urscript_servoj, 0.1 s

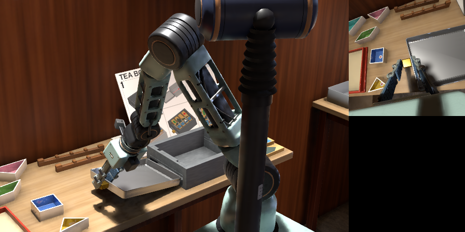R joints -60 26 -54 138 124 20 75, 501 85 90, 58 9 -81, 3 -100 -9, 32. Torso joints 408. Base. Camera -718 921 943, 68 -62 -40, -67 -74 1
servoj([-1.0528, 0.4513, -0.9494, 2.4147, 2.1717, 0.3519, 1.3129])
rq_move(197)
set_torso([0.408])
set_base([0.000, 0.000, 0.0000])

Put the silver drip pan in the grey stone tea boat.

servoj([-1.0543, 0.4268, -0.9556, 2.4180, 2.1539, 0.3299, 1.3106])
rq_move(255)
